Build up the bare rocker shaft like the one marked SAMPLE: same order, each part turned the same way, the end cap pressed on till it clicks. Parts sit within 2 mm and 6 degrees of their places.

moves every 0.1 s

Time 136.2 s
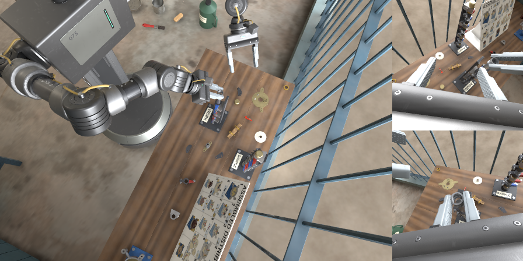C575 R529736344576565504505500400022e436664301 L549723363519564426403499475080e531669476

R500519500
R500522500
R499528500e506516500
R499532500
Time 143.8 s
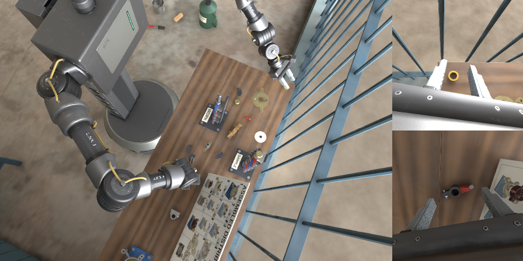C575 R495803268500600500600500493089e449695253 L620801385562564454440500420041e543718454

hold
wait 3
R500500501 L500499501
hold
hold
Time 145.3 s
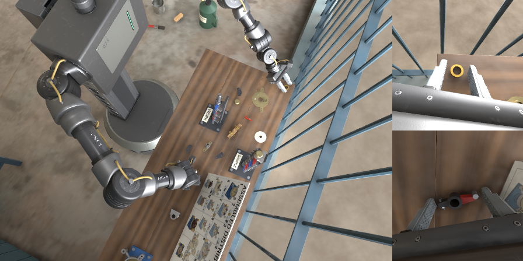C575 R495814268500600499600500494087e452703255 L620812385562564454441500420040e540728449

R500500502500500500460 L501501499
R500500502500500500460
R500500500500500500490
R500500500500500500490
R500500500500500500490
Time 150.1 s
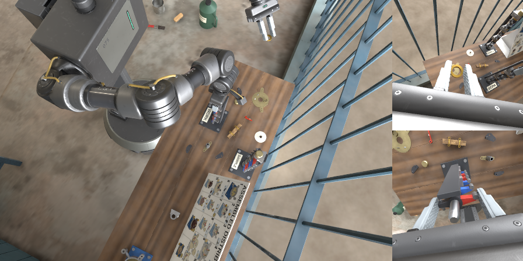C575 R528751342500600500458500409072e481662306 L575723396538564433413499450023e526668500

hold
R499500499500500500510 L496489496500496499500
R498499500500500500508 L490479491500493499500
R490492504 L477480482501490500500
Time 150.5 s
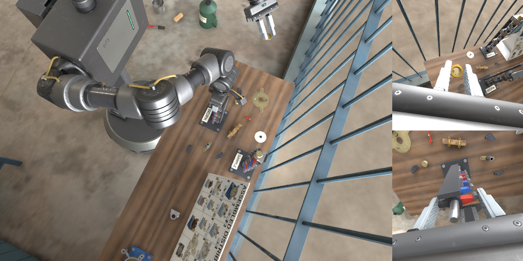C575 R528751342500600500458500409073e481661306 L573719395542564435416500446023e526665498

R482484507 L466489473501487500500
R478478506499499498500 L458499466500486500500e507461445
R479477500499497496500 L453506462500486500500
R483475483497493492500e478474479 L450513461501486500500
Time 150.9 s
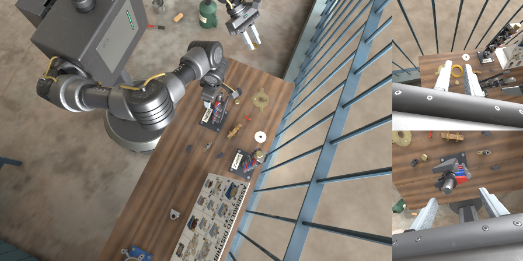C575 R520743344503600499459500409080e477655302 L557717381553564445428500430023e529650476

R486474466495489487500e469471469 L448517459501486500500e493465384
R487474455494487483500 L448517458500487500500e478473377
R487477452495486482500 L451516460500487500500e458477380
R487479449495485480500 L452516462500487500500e445487387
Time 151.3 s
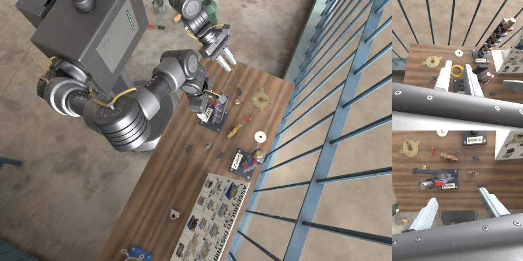C575 R515732327526596494477500403080e462644286 L536724364563564456443500418023e520636427

R486481445496485479500 L451516463500487500500e440500401
R486484443498484478500 L457514468500489500500
R486488441499484478500 L468511476500491500500e462510451
R486491442500485479500 L482507486e482510474
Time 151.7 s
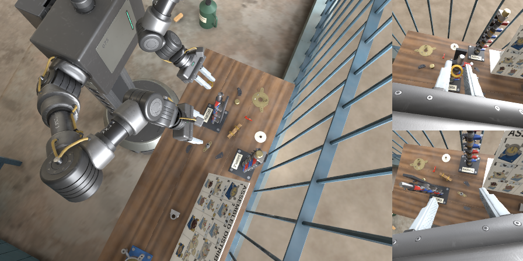C575 R509725303556583501500501400080e433651257 L518730350570564467457501410023e499638394

R488493445501486480500 L493503495e495506490
R490495456501488483500 Le500502499
R492497467501491487500 L501500502
R495498481501495492500
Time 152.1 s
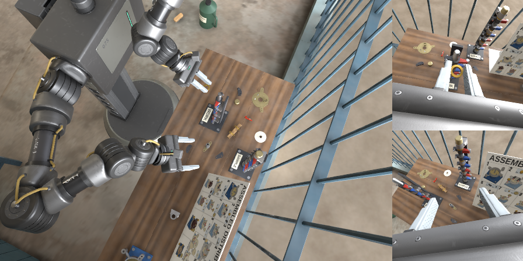C575 R504723283574566514518500402080e402673240 L517731349570564468458501409023e498639392

R499499493500498497500 L501500501500499500500
hold
hold
hold
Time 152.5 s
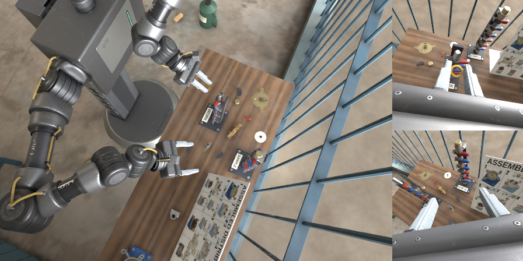C575 R504723282575564515520500402080e399676239 L517731349570564468458501409023e498639391

hold
L514503494500500500504e504498505
L528505488e508498508
L531505487499501501500e514501510
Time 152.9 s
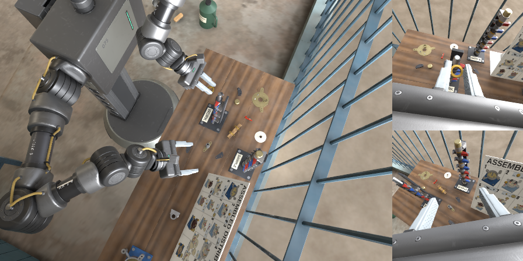C575 R504723281575564515520500402080e399676239 L522732346570564469459501409024e499639393

R501500500 L526505489e516505509
L516506494
L504507499500500500500
L499510500
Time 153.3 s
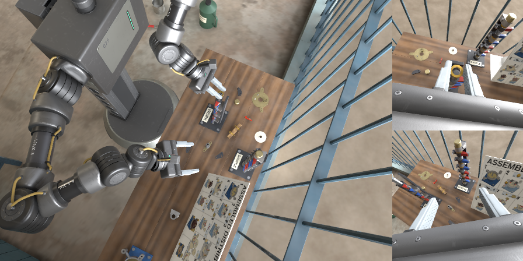C575 R504723282575564515520500402080e399676239 L530735344569564468458500409024e504642395

L499514500
L500518500
L500520500
L500516500
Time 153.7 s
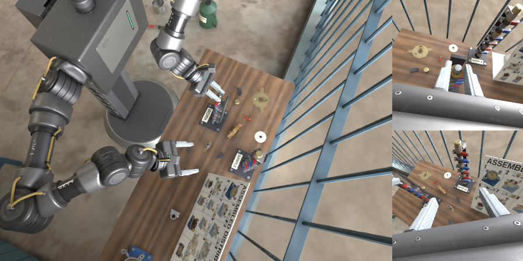C575 R504723281575564515520500402080e399676239 L530742343569564468458500409024e505647391

L499511501
L499505501
hold
L500501500
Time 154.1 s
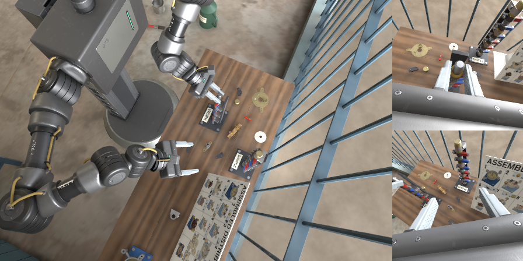C575 R504723281575564515520500402080e399676239 L530745344569564468458500409024e505649389

hold
R499502499500499500478 L500501500500500500510
R496513492499496504500 L500501500500500500508
R493527483498491508500 L498500501
R489541475497487512500 L491492504
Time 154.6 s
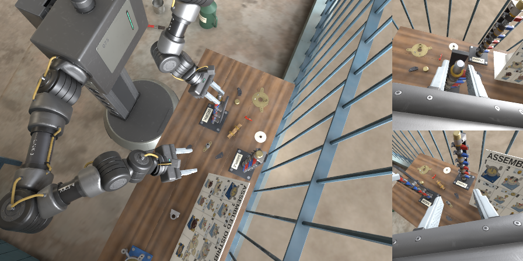C575 R503728278570569519526499403058e398678239 L529745344569564468458500409032e505650389

R485550469495484515500e504509498 L484484509
R483552467494482516500e512503499 L482483513501501501500
R483553466492481515500e519502500 L487489518501503501510
R485554467491482515500e527503501 L502504526501507503500
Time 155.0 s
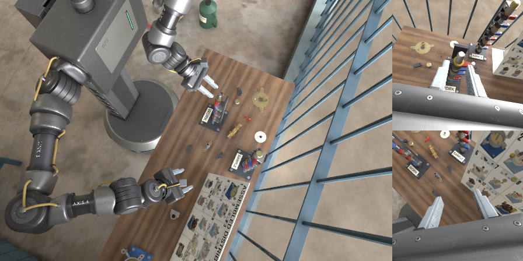C575 R496751264547584527550500414058e402681238 L522739349568565467456500410034e501643391

R486554467490482515500e532503502 L516518534503511505500
R486553467489482514500e533505503 L525528541504514506500
R486551467488483512500e533512504 L527532544504515507500
R485550468488483511500e531520504 L526533542504515507500
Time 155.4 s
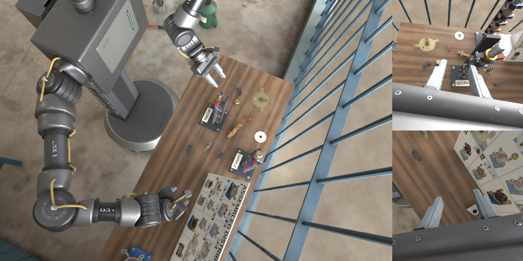C575 R490773249523595523571500430058e416684240 L531749365555572458440500420042e525651414

R484551467487483511500e532521505 L525534538505516506500
R485549468486484510500e531520507 L524536528505516505500
R486547469486484508500 L524538521506517505500
R489539473488487506500 L523541511506518505500e509549558
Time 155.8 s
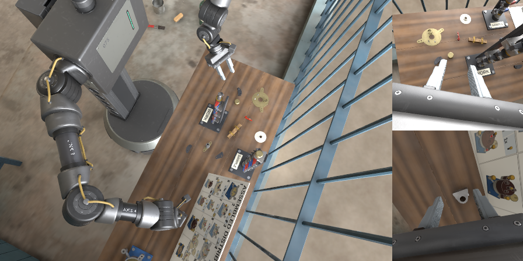C575 R483795236505600508586500449058e428693243 L541765378539580454423500436042e543676455

R492529480491490504500e512519504 L522542502506518505500
R495516489495494502500 L520545492506517504500
R498506495498498501500 L518547483507517504500
L516546476507517503500
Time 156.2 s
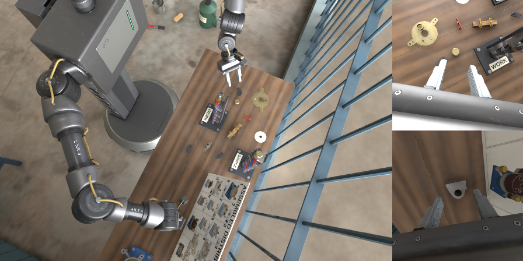C575 R481803230500600501591500458058e432698244 L550784376521586454409500458042e545691460

L515545472506515503500
L511537474505512502500
L507526480504509501500
L504514487502505500500
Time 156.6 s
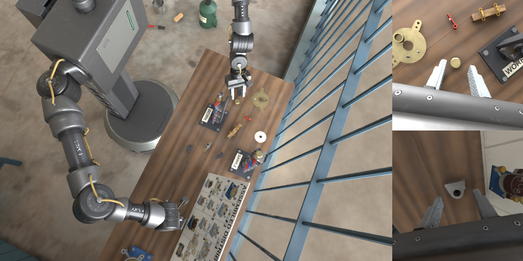C575 R481803230500600500591500458058e432698244 L555801366510590459403499475042e545701446

L501505495501502500500
hold
hold
R499511500 L500510500e499506497
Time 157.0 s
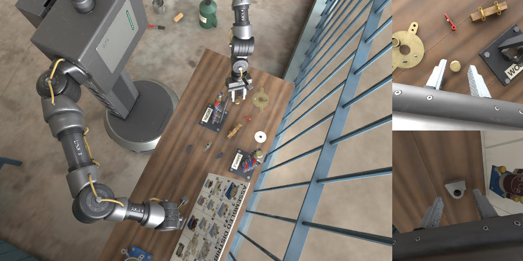C575 R481803230500600500591500458058e432698244 L556802365509591459403500477042e545702444

R498523500 L501521500e498514497
R498526500 L500524500499499500500e498522499
R499521500 L500520500e498523503
R499512500499501500500 L500513501
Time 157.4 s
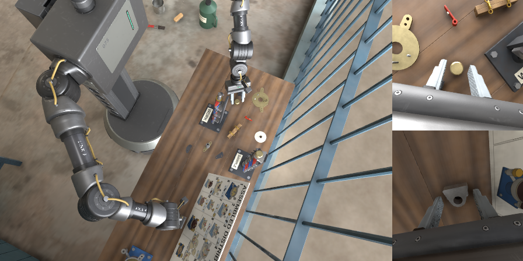C575 R481812230500600500591500458058e434704245 L556811365510591459403499476042e544709443

R500505500499501500460 L500506500500500499460
R500502501500500500460 L500502499500500499460
R500502502500500500460 L500501499500500500460
R500501501500500500460 L500500499500500500467
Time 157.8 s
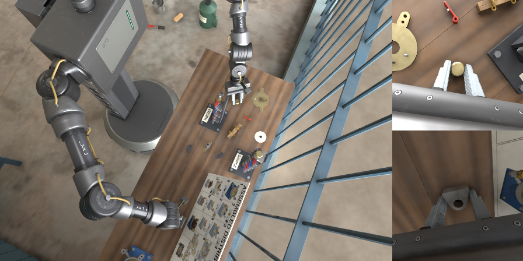C575 R481814230500600500590500457041e435705245 L556813365510590459403500476025e544711443

R500500501500500500490
R500500500500500500490 L500500500
R500500500500500500490
hold
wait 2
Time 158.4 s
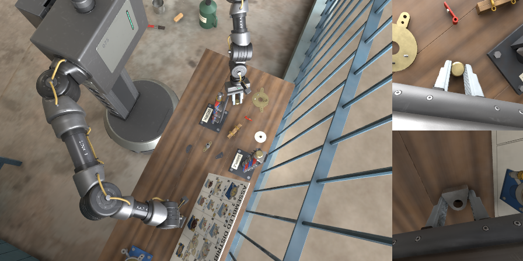C575 R481814230500600500590500457041e435705245 L556813365510590459403500476024e544711443

R500485501 L500485500
R500470505500501500500 L501469502
R498463519500506500500 L504455507497498500500
R496464536500512500500 L507448514495497499500
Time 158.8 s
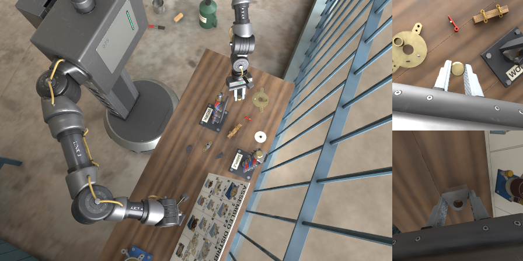C575 R480802236500600499588500452041e431699243 L557799366512589457403500474024e545704447

R496465551500516500500 L512442519493496498500
R496466560501519500500 L514440523491494498500
R496467564501521500500 L516438524491494498500e494469548
R495468563501521501500 L515439524491494497500e490469546
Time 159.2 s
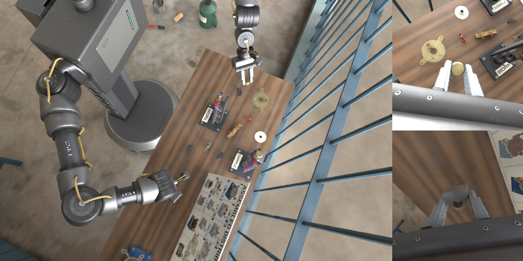C575 R478788261501600499571499429041e427692242 L563773376519583447406500466024e544691467

R496468564501521501500 L516437524491494497500e487471544
R496469563501521501500 L515439524491494497500e484476545
R500468563500521500500e532472516 L515438523491494496500
R505468561500521500500e539467523 L515440524491494496500
